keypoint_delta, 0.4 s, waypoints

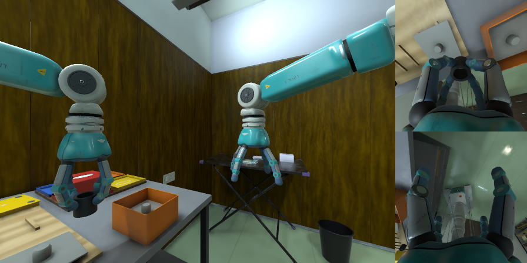R 154 118 426, -2 100 0, 56 1 -83, 126, tips 0 -73 123, 72 0 123, 0 73 123, -72 0 123. L -217 129 295, 0 100 0, 18 0 98, 32, tips 0 21 123, 21 0 123, 0 -25 123, -24 0 122. Base. Head 0 0. Camera 243, 0 0 100, 100 0 0

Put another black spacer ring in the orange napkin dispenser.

R500500500t500500500i499500500m500500500r500500500 L559491571506500485494500520t500486493i482499491m499522490r520499491 B500500500
